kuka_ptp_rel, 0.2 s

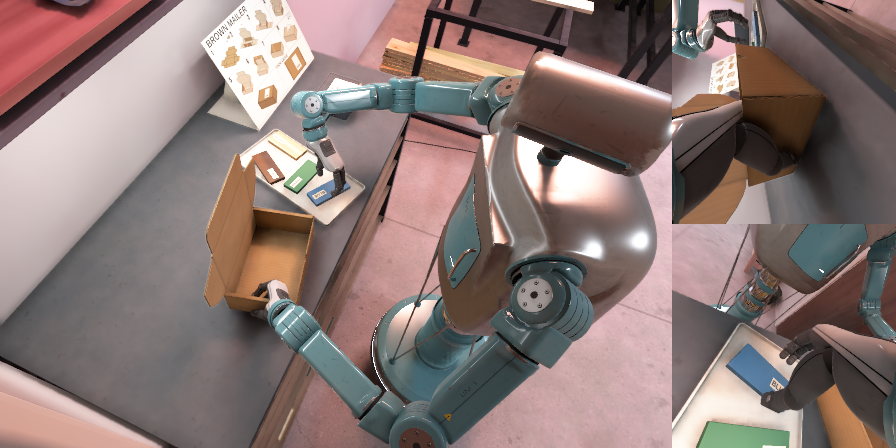R joints 61 36 -51 79 96 -101 -98, 461 -205 52, 6 5 -100, -69 72 -1, 60, tips 15 9 124, 21 84 126, 4 84 125. L joints 45 42 -49 94 64 -42 -69, 581 173 22, 66 3 -75, -3 100 2, 4, tips 15 -32 124, 22 -50 125, 5 -52 125. Torso joints 317. Base. Camera 397 540 957, 2 -56 -83, -99 -12 5

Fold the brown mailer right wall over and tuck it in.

R: PTP_REL {A1 0.03, A2 -0.05, A3 -0.02, A4 -0.20, A5 -0.01, A6 -0.02, A7 -0.13}
R: GRIP(60.3)
L: PTP_REL {A1 0.06, A2 -0.09, A3 -0.03, A4 -0.14, A5 0.01, A6 -0.02, A7 -0.05}
L: GRIP(0.0)
SET_base({forward 0.3, left -0.3, turn_left 0.03})
